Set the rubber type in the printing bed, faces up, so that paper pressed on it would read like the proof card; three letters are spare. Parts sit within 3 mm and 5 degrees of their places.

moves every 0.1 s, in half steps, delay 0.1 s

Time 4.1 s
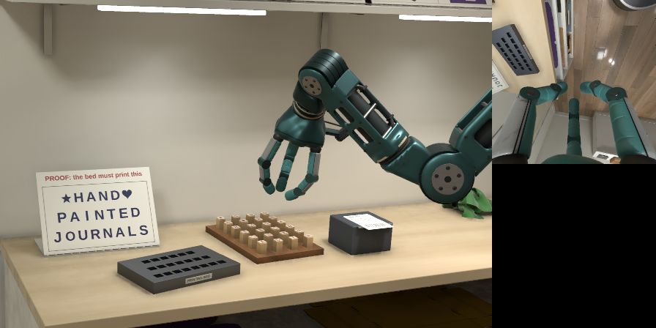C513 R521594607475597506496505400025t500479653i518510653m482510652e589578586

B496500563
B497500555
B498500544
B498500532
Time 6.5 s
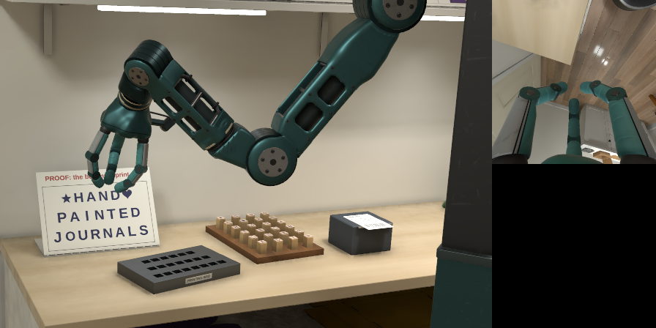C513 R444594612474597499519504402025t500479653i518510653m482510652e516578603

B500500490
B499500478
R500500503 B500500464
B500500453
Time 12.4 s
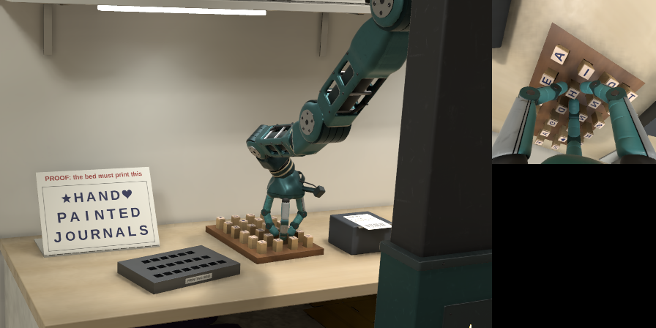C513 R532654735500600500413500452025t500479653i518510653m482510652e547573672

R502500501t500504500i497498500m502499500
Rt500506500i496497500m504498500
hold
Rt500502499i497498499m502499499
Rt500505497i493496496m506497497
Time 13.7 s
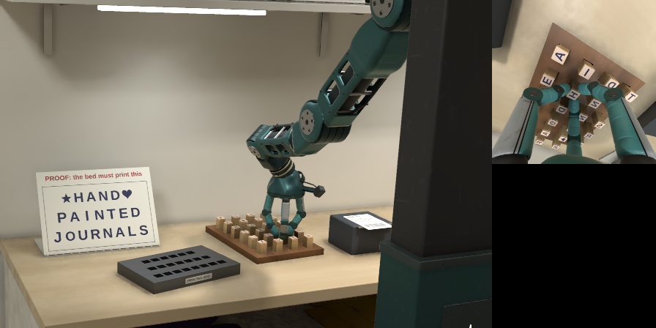C513 R532653735500600500413500452017t500484652i514508652m485509652e547573672

R498458499
R490454493500492500500
R474458484501478498500
R445472464504452498500
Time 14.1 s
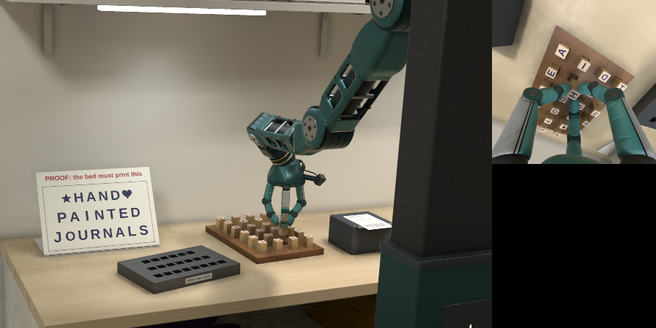C513 R531645735500600500414500450017t500484652i514508652m485509652e548576669

R416488446504428498500
R398496433505412496500
R390498431507404497500
R385498427508400496500
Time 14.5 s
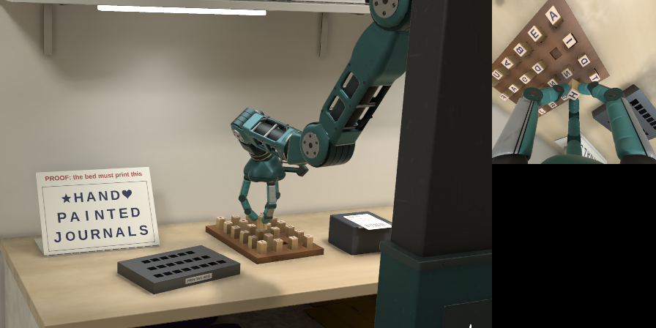C513 R516641725501600504446504416017t500484652i514508652m485509652e547583656

R387498428506402495500
R387500428506402492500
R390500431506404492500
R401500439505414493500
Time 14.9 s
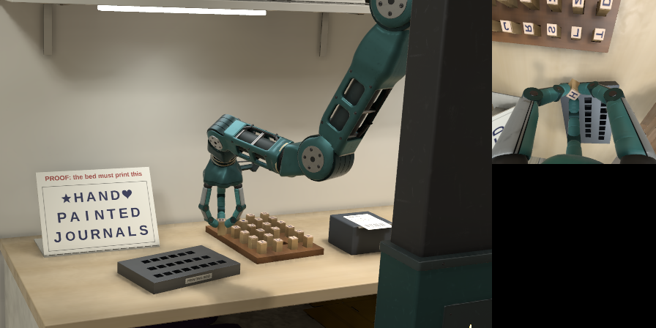C513 R491641710502600509517509402017t500484652i514508652m485509652e545586646

R418500450503430495500
R447506468502454497500
R473510483501476498500
R490512493499490502500
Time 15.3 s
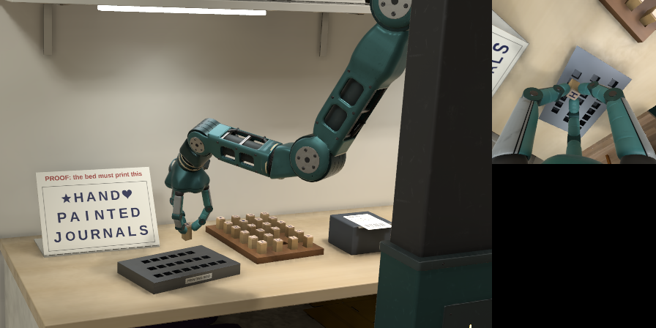C513 R474641699501599514564510423017t500484652i514508652m485509652e541585643

R497508498
R502506501
hold
hold
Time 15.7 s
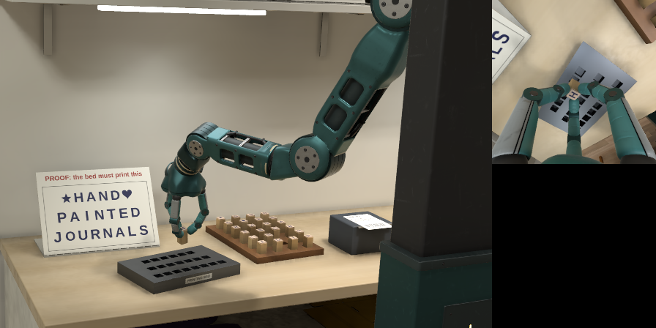C513 R473643698500599514567510426017t500484652i514508652m485509652e541585643

hold
hold
R500508500
R498514499
R498518499
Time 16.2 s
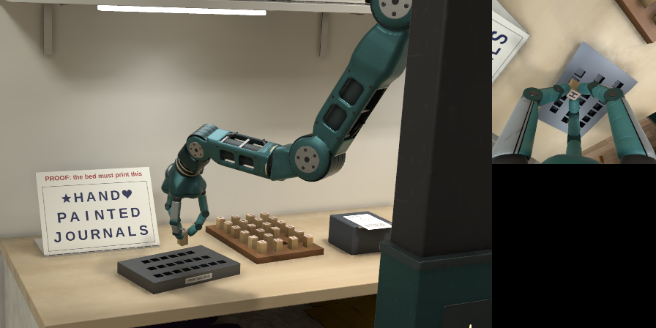C513 R473644698500599513567510426017t500484652i514508652m485509652e541585643

R498520499
R501520498
R500516500
R501512498
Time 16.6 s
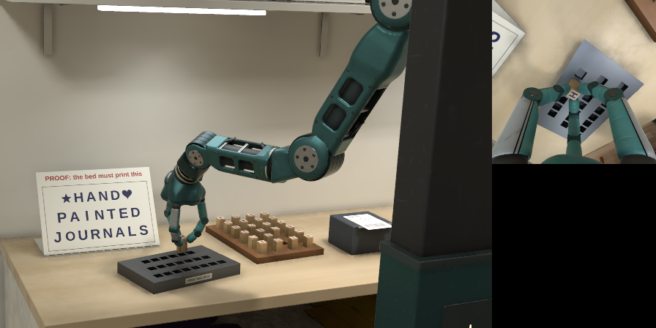C513 R473648698500599513567510426017t500484652i514508652m485509652e540585643

R500508497
R499504494
R499504494
R500506497497500500500
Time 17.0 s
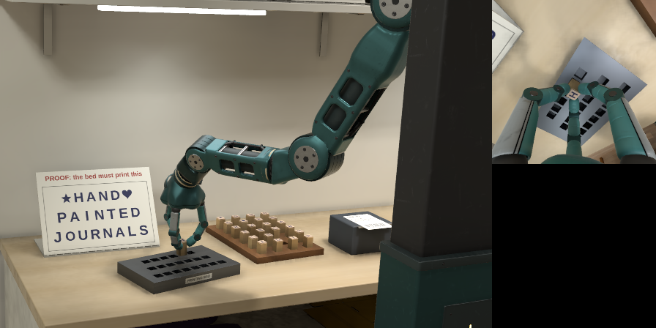C513 R472650697500599513567510426017t500484652i514508652m485509652e540585643

R502506501494500501500
R500504503
hold
R500502500498500499500
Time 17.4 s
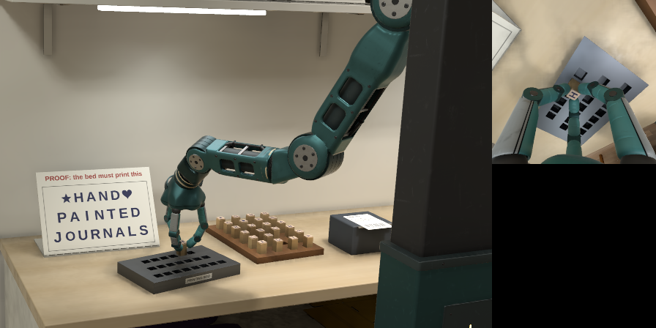C513 R472651697500599511567509426017t500484652i514508652m485509652e540585643

Rt500505498i493497497m508495496
hold
hold
R502504504492500501500
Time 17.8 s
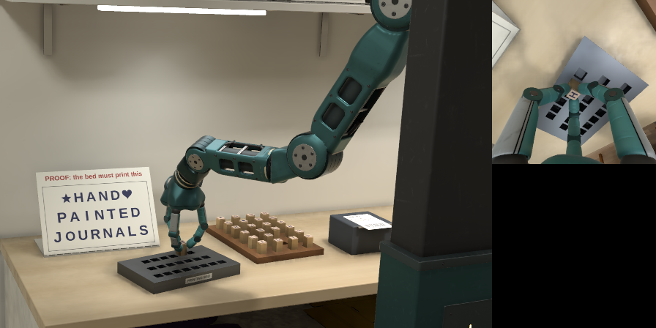C513 R472651697500599511567508426017t500484652i514508652m485509652e540584644

R501508508483500503500
R501512508482500502500i493497497
R500512507483500500500t500503499i494498498m506497497
R499506504490500500500t500501499i498499499m502499499
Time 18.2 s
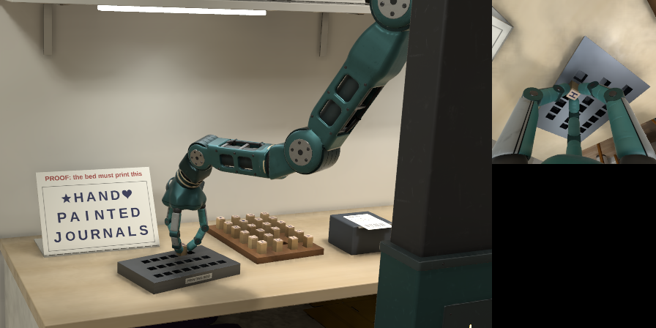C513 R473653698499600500567501426017t500484652i514508652m485509652e538583647

R502502501t500499500i501500500m499500500
Rt500499500i501501500m499501500
Rt500498500i502501500m498501500
Rt500497500i502501500m498501500
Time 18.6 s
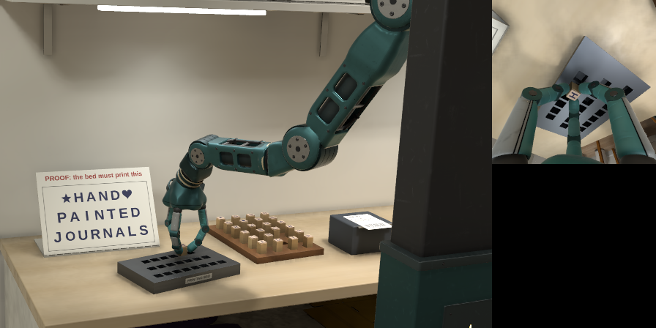C513 R473653699499600497567499426020t500482652i516509652m483510652e537582649

Rt500497500i503502500m498501500
Rt500497500
hold
hold
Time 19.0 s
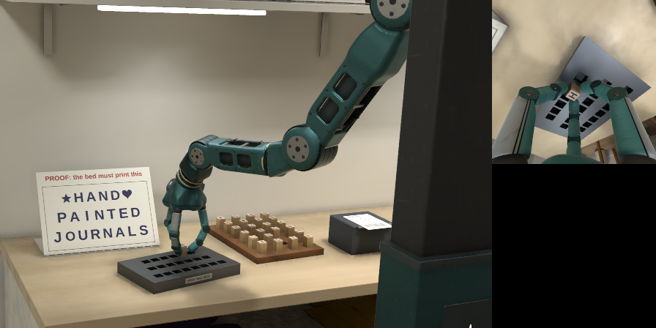C513 R473653699499600497567499426027t500479652i519511652m481511652e537582649

Rt500499500
Rm499500500
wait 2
R500494500
R500484500
R501472498
